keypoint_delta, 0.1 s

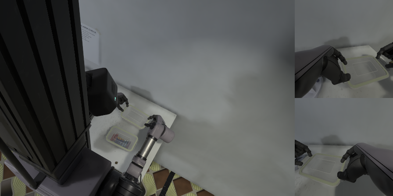R 199 1331 736, -61 75 27, 51 11 85, 17, tips 15 24 125, 22 68 126, 5 44 74, -11 40 66, -27 38 60. L 48 1331 827, 53 75 -41, -51 -11 -86, 17, tips 15 -24 125, 22 -68 126, 5 -43 74, -11 -40 66, -27 -38 60. Base. Camera 1406, 12 82 56, 99 -14 0

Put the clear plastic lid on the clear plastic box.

R500503500502500504498500496t501500500i500500500m500500501r500500501l500500500 L499503499503500504498499497t500500500i500500500m500500500r500500500l500500500 B500500500
